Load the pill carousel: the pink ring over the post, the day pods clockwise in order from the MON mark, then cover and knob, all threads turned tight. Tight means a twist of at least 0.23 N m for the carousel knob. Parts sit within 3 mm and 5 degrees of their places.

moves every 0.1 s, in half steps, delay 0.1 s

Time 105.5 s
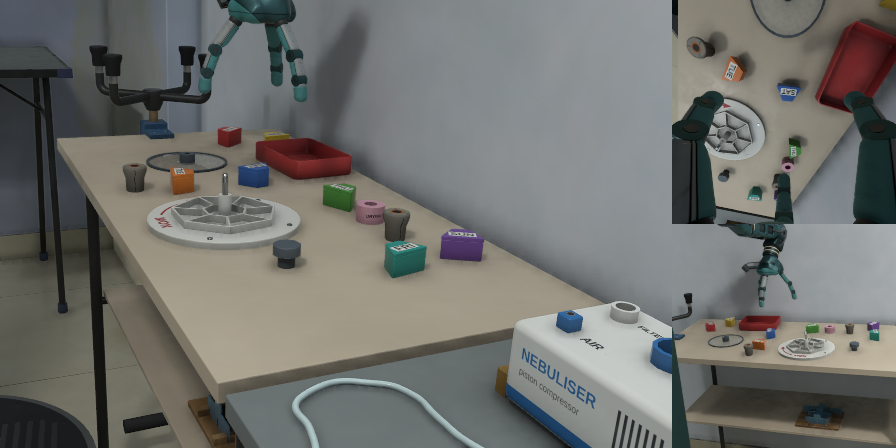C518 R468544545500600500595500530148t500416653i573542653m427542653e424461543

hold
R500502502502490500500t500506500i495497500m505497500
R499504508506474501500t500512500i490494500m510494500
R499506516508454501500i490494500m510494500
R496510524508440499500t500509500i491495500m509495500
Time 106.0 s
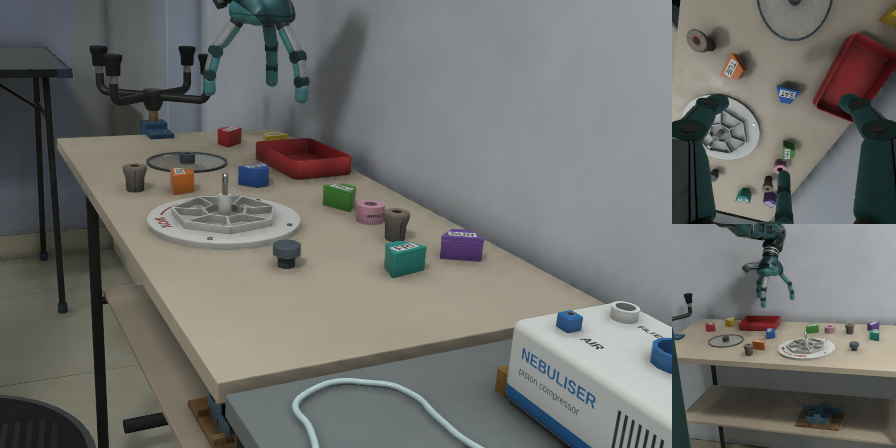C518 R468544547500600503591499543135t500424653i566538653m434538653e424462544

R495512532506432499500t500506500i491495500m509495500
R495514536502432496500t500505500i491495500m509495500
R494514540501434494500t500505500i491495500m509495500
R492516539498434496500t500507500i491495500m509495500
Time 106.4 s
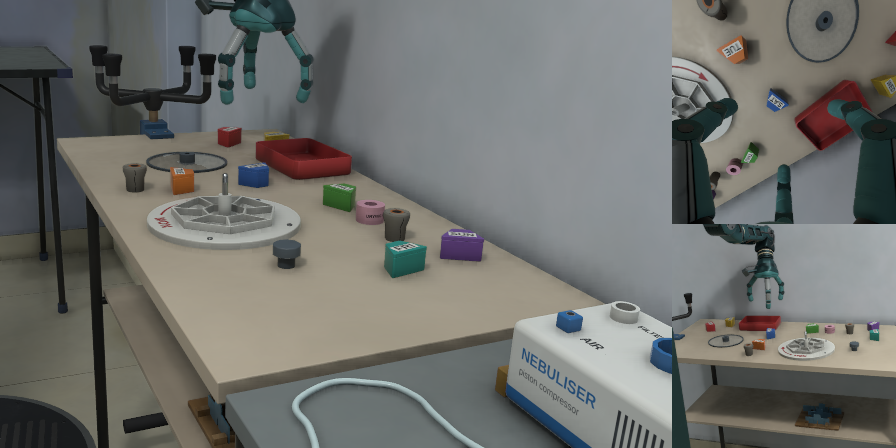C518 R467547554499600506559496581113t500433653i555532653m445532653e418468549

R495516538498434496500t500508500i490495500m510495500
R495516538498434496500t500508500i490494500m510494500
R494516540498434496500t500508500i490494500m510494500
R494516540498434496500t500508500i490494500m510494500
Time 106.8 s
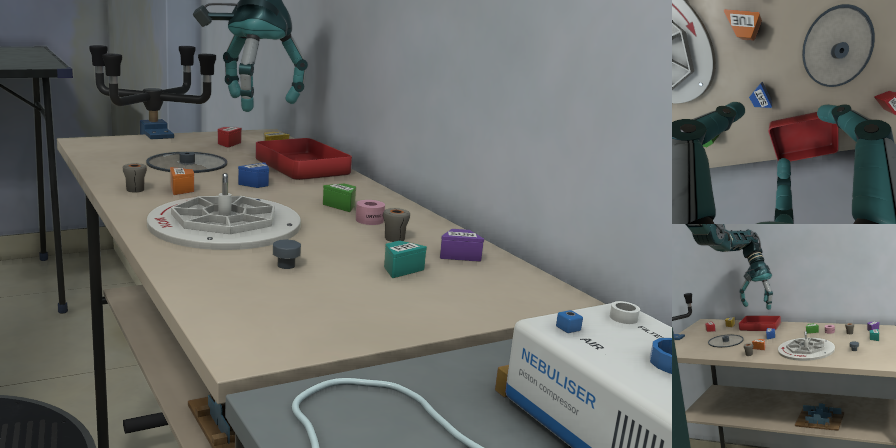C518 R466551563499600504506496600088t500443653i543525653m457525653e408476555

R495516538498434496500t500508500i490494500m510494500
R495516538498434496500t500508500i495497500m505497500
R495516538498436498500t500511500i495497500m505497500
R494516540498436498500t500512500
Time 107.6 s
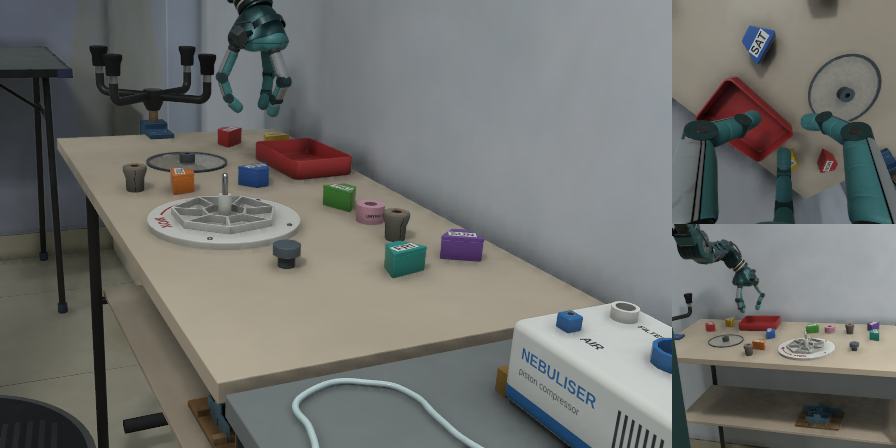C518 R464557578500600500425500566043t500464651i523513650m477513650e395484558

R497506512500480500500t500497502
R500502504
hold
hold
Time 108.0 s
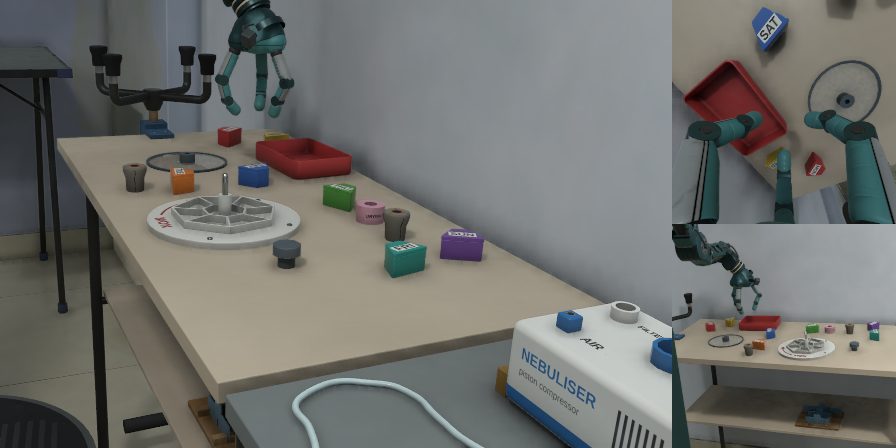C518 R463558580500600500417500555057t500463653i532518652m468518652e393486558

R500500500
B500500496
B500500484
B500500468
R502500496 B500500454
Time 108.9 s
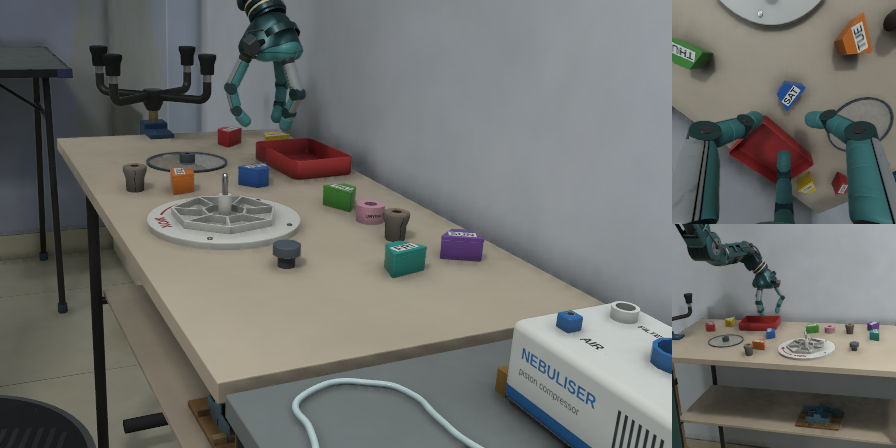C518 R471558552500600500430500572058t500463653i532518652m468519652e398485547

B500500432
B500500438
B500500448
B500500460
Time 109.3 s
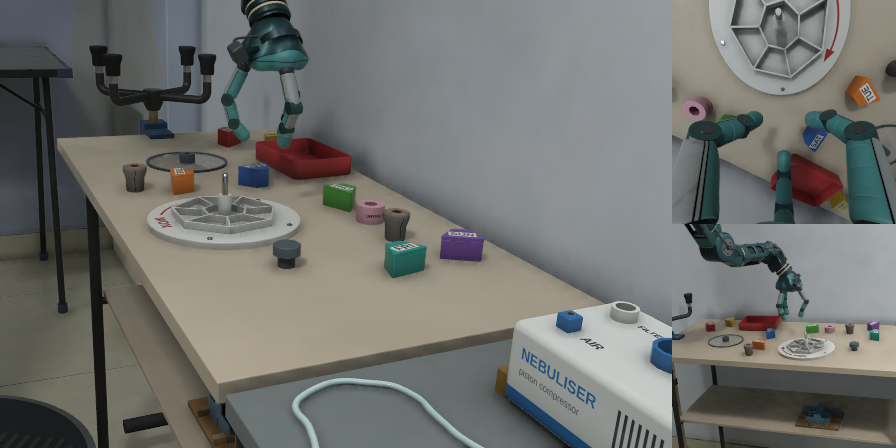C518 R473558523500600500447500585058t500463653i532518652m468519652e400485531

B500500475
R499500503 B501500490
R500500504 B509500499
B523500501
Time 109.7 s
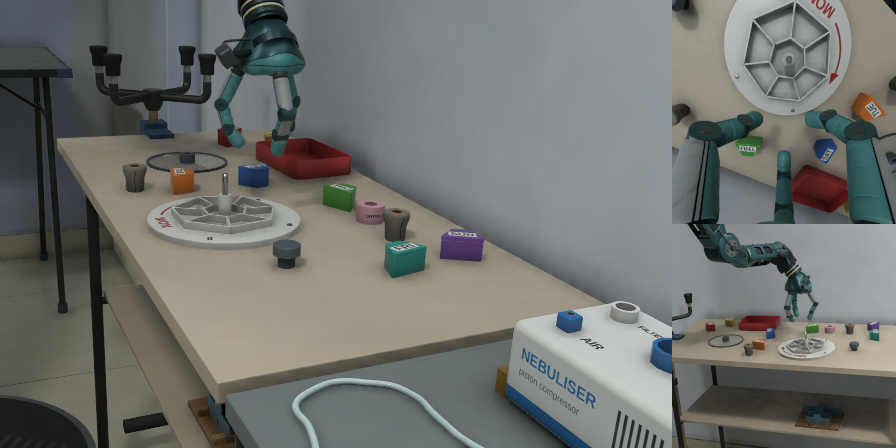C518 R473558516500600500451500587058t500463653i532518652m468519652e400486528

B538500501
B549500501
B555500501
B555500500
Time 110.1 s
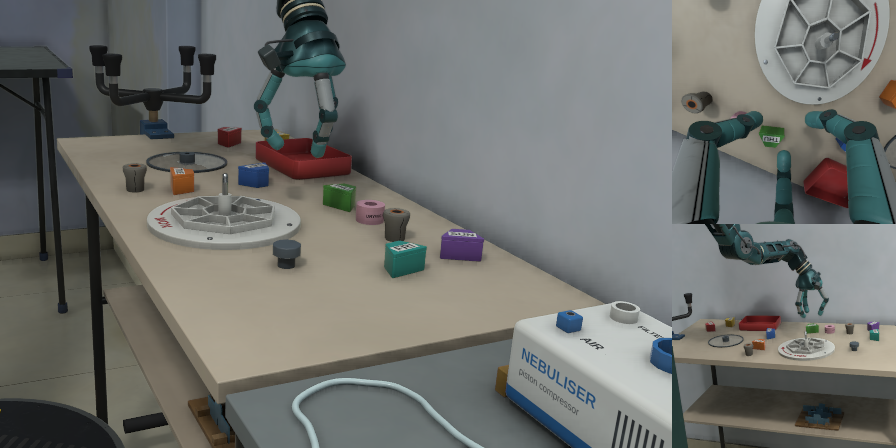C518 R490558514500600500451500587058t500463653i532519652m468519652e414486526

B548500500
B536500500
B520500500
hold
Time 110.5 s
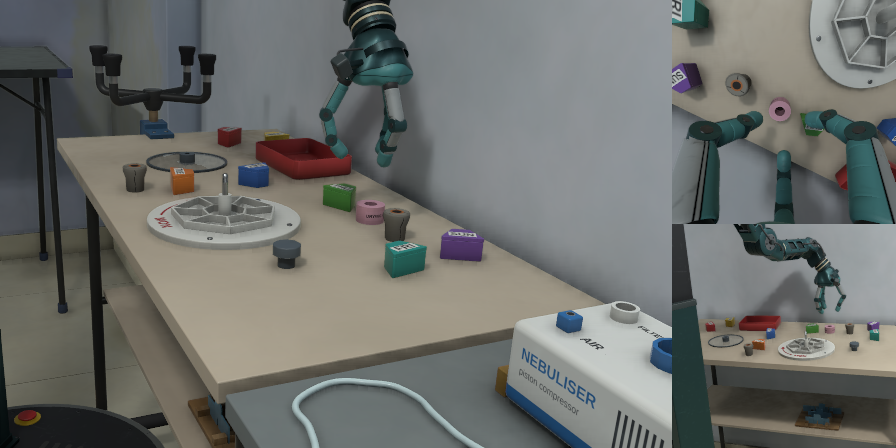C518 R510559511499600500451500587058t500463653i532518652m468519652e435485522

hold
hold
hold
hold
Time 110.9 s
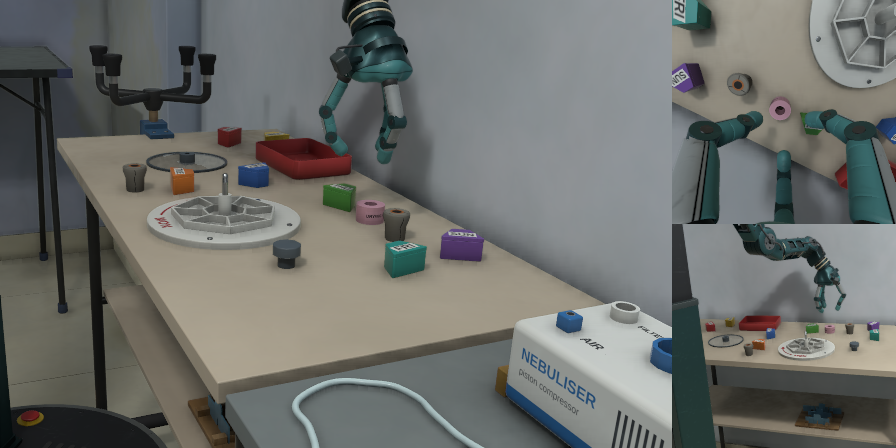C518 R508558511500600500451500587058t500463653i532519652m468519652e436485522

hold
hold
hold
hold
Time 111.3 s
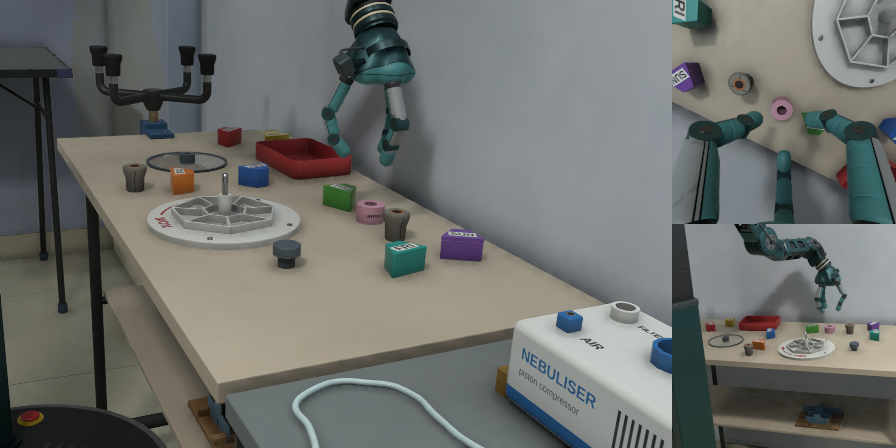C518 R509558511500600500451500587058t500463653i532518652m468519652e436485522

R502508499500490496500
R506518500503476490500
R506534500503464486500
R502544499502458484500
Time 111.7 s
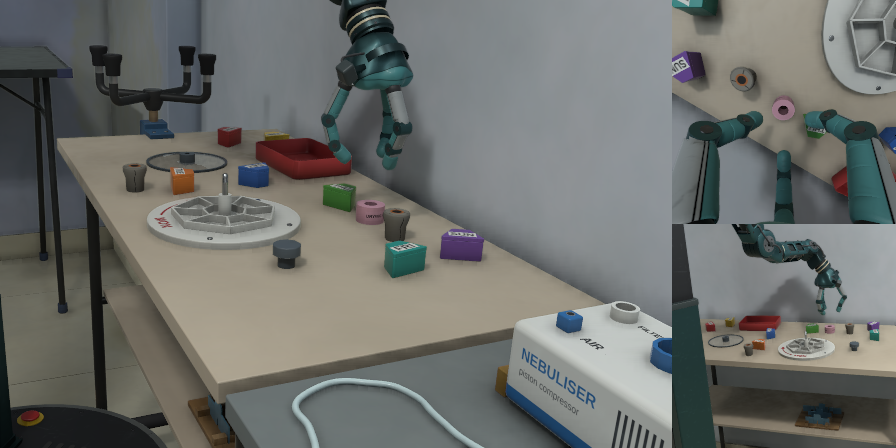C518 R510562511506600502438502578058t500463653i532519652m468519652e432488521

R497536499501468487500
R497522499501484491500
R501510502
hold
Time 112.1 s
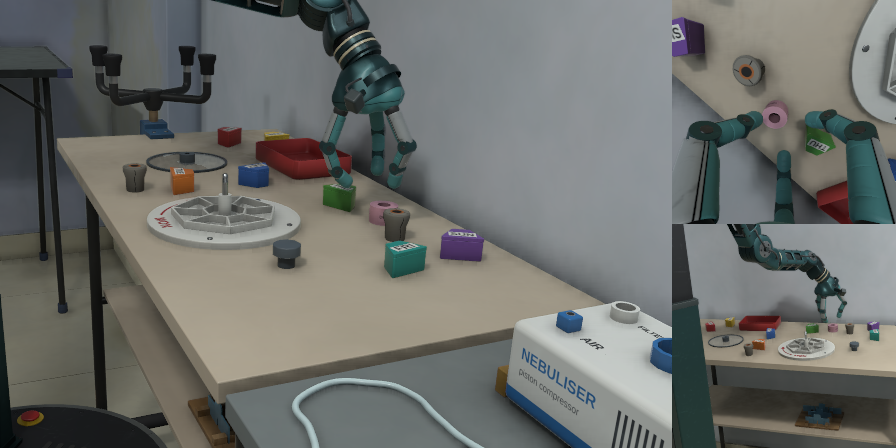C518 R510568511512599504427506568058t500463653i532519652m468519652e428490520

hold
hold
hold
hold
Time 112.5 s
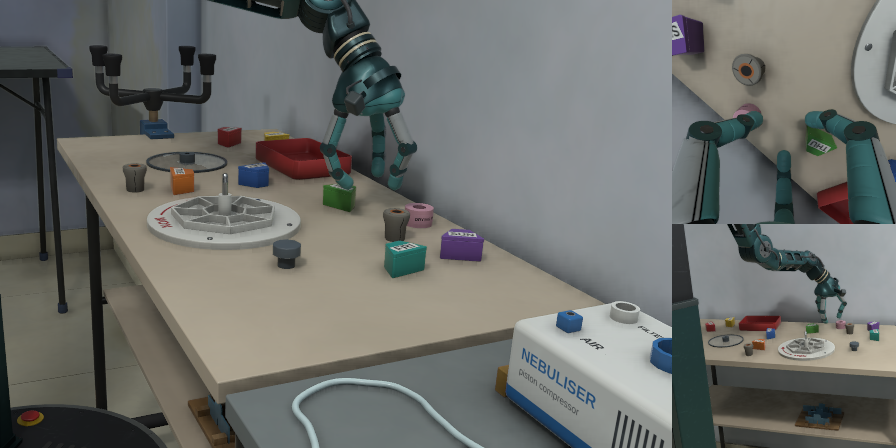C518 R510568511512599504427506568058t500463653i532519652m468519652e428490520

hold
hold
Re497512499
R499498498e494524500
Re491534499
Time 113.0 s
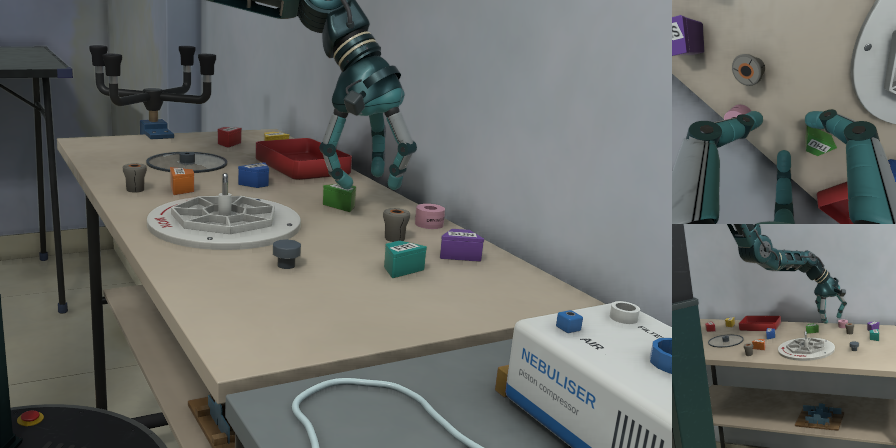C518 R510568511512599504427506568058t500463653i532519652m468519652e427492520

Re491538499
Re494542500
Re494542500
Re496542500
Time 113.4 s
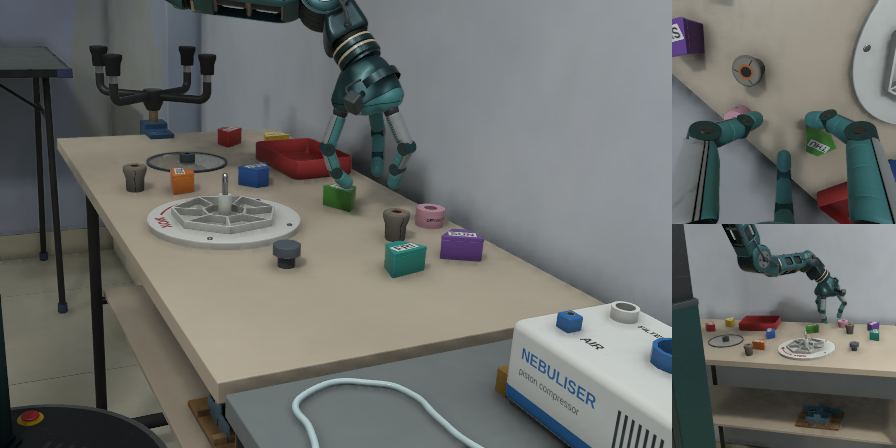C518 R510567511512599504427506568058t500463653i532519652m468519652e426499520

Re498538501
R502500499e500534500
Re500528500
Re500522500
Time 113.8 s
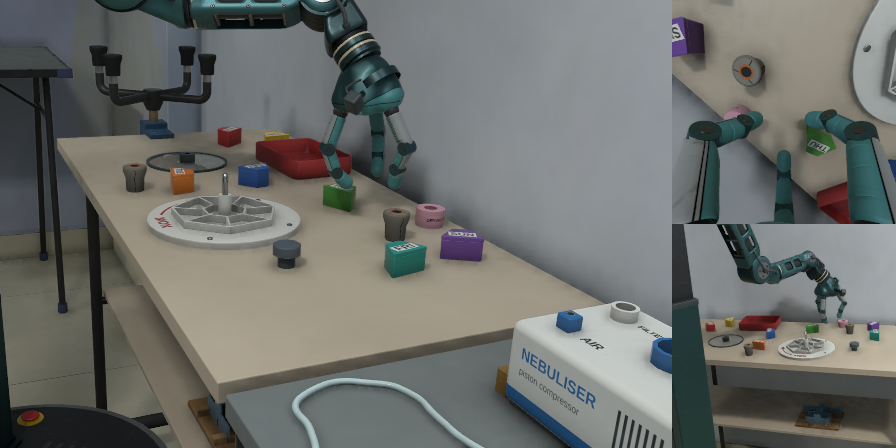C518 R510568511512599504427506568058t500463653i532519652m468519652e425507520

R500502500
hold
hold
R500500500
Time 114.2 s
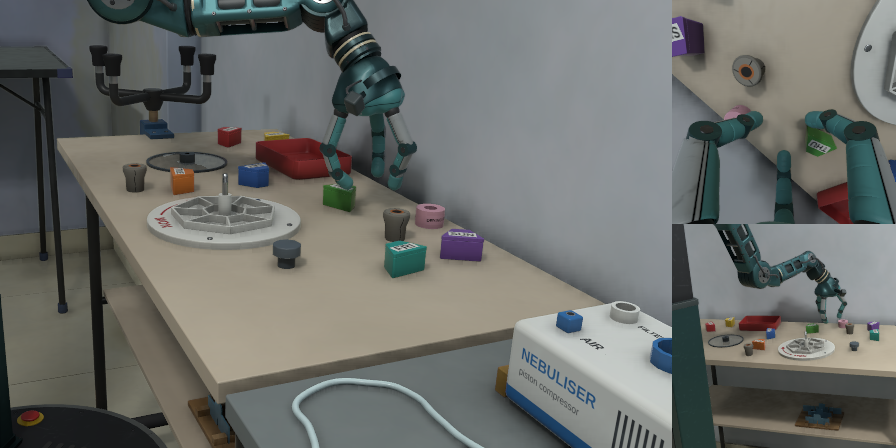C518 R510568511512599504427506568058t500463653i532519652m468519652e425510520

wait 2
R511498500499492503500
R523498499496482506500
R544498498493470509500
R557498497494462511500
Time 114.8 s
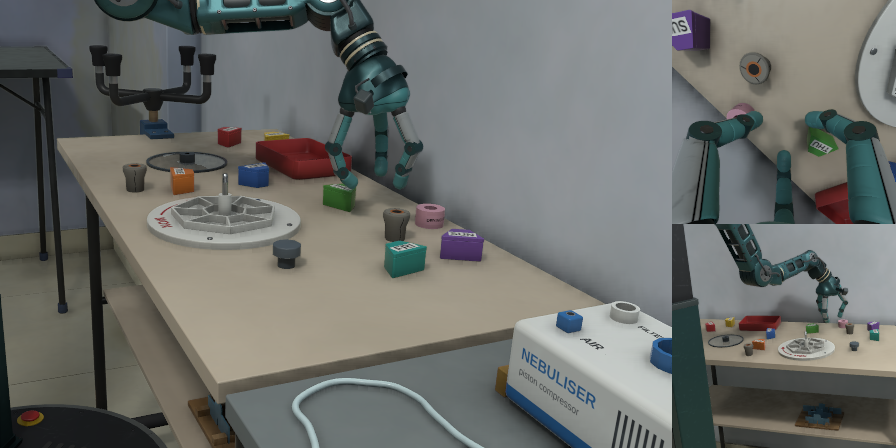C518 R514568511508600503421505561058t500463653i532519652m468519652e431507519

R556498495494464511500
R543500496496470510500
R525502499498482505500
R511502500501492502500
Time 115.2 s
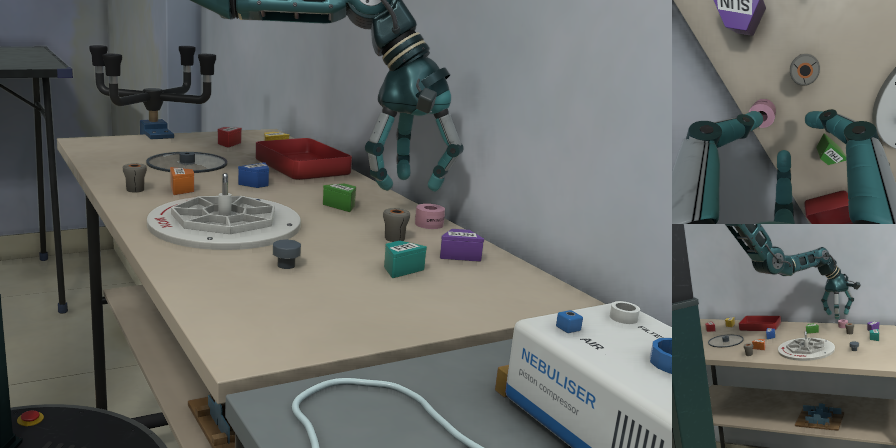C518 R524567510500600500409500541058t500463653i532519652m468519652e442500518

R502500499500498500500
R500500500
R498502501
hold
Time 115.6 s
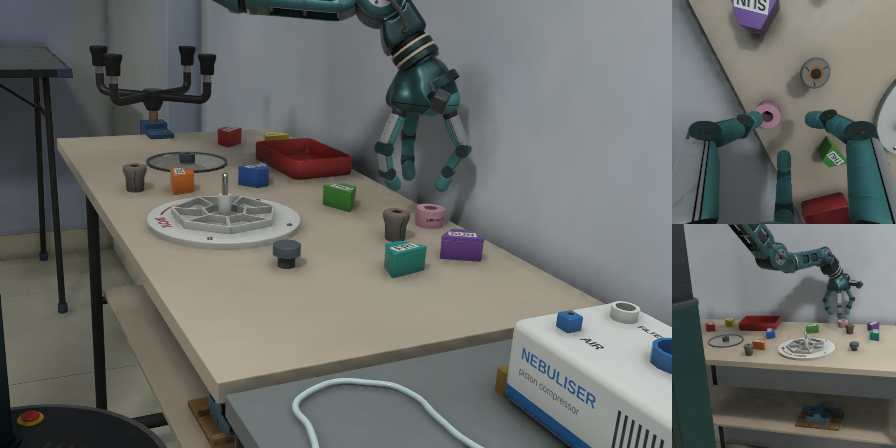C518 R525568510500600500407500538058t500463653i532519652m468519652e444499518

R500498500
R500490500
R500480500499500496500
R502466499496504489500
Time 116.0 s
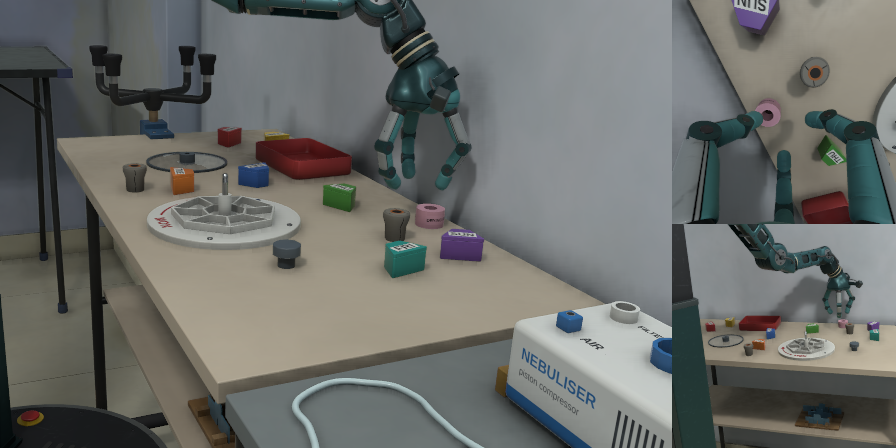C518 R525566510500600499408500538058t500463653i532519652m468519652e444499518

R506458500494506479500t500497500i502501501m498501501
R516466498489510466500
R526482496485512457500i502501500m498501500
R530498495483510457500
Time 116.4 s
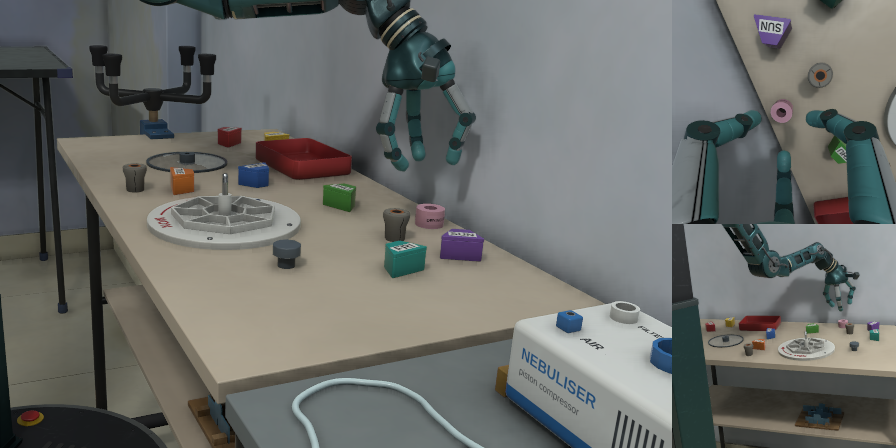C518 R528559509520598492412521543061t500460653i533519653m467519653e437504520

R526510496483506464500
R514520499484504472500
R505524502485502478500
R501524502486500482500
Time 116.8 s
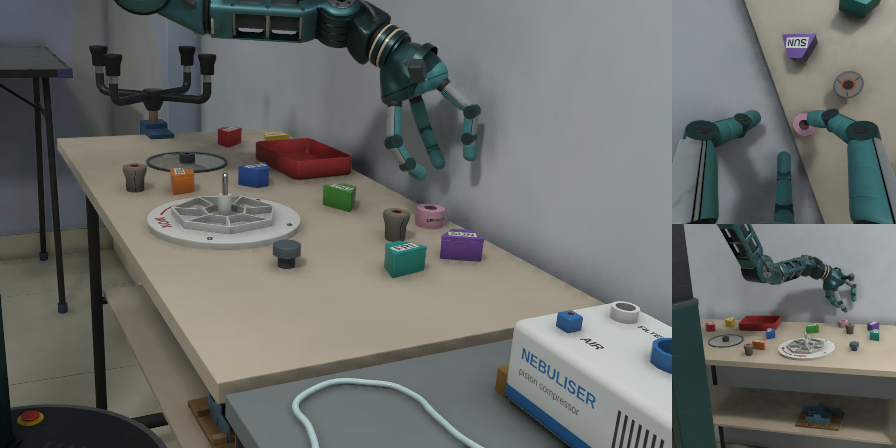C518 R533561508542588480422547542063t500460653i534520652m466520652e431507522

R499522503489498487500
R500516500
R502510499497500497500
hold
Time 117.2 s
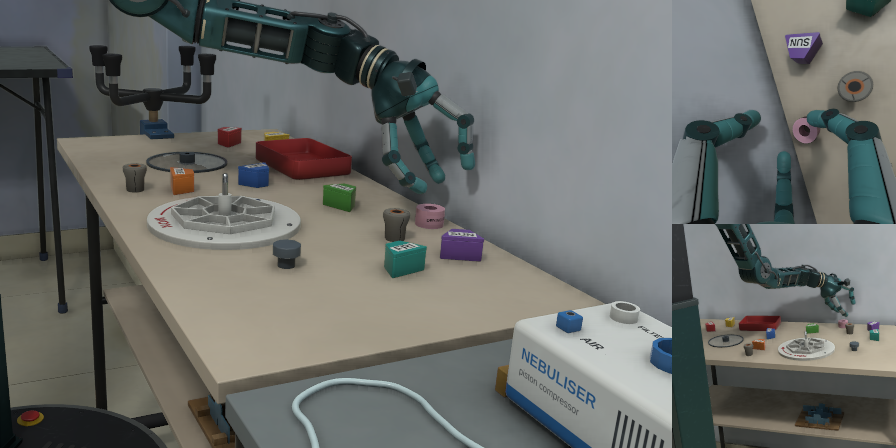C518 R534565508549583474426555538063t500460653i534520652m466520652e429508523

hold
hold
R499510498
R499522498
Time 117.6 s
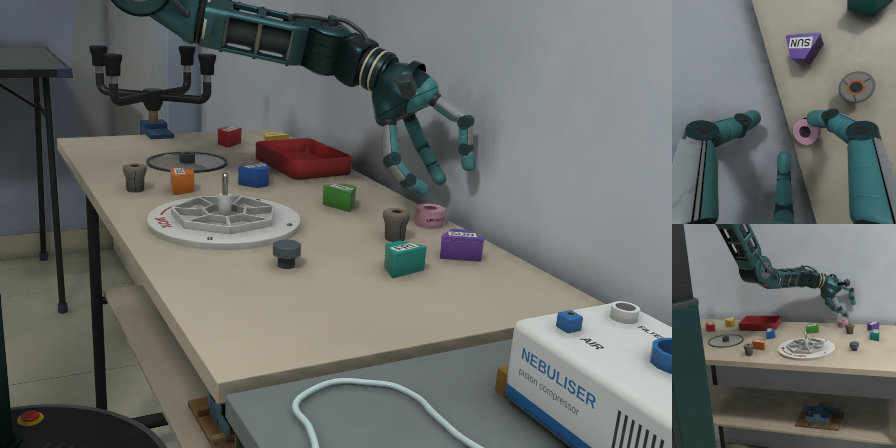C518 R534566508549583474426556538063t500460653i534520652m466520652e430508523

R500536500
R500544500t500503500i498499500m502499500
R500536500t500509500i493496500m507496500
R500524500t500512500i490494500m510494500e513498501
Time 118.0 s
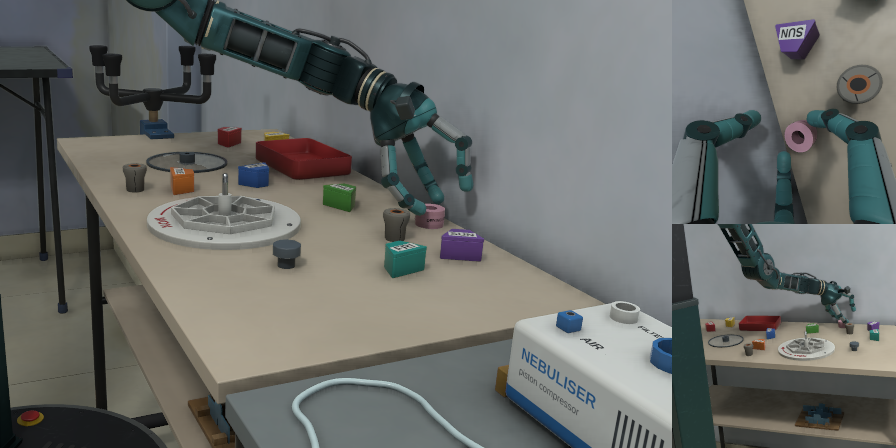C518 R534573508549583474426556538061t500461653i534519652m466519652e433506524

Rt500511500i490494500m510494500e504502500
Rt500504499i496497499m504497499
Rt500502500i499500500m501500500
Rt500503499i496498499m504498499
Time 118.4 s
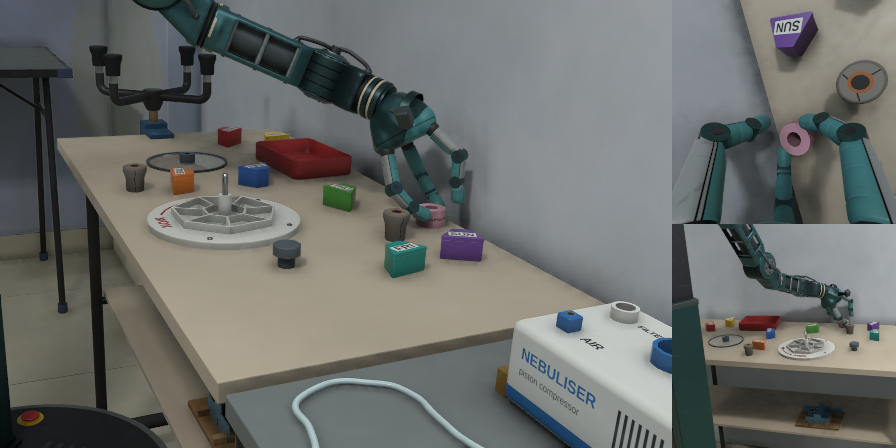C518 R534575508549583474426556538041t500472652i526515652m474515652e435506524

Rt500507498i491495497m509495497
Rt500511496i486492494m514492494
Ri486492494m514492494
hold
Rt500492504i499499501m501499501
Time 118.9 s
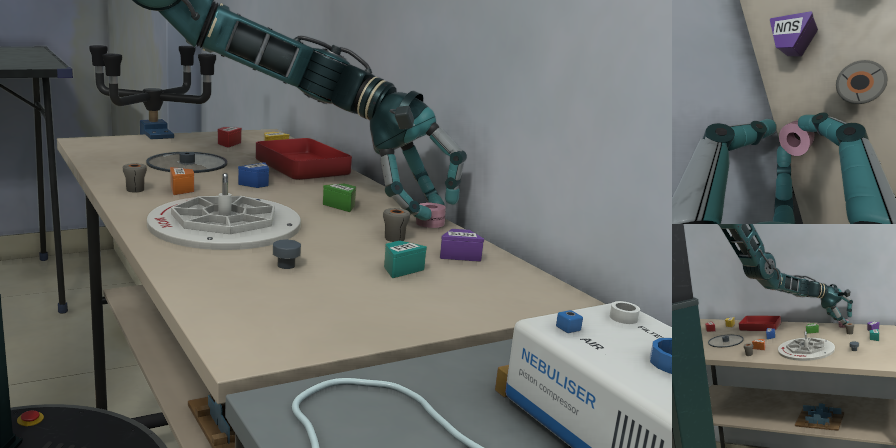C518 R534575508549583474426556538032t500482649i524514652m476514652e435505524

Rt500490504m502499501
Ri498499501
R500492500i496498500e500490500
R500476500m504498499e500474500
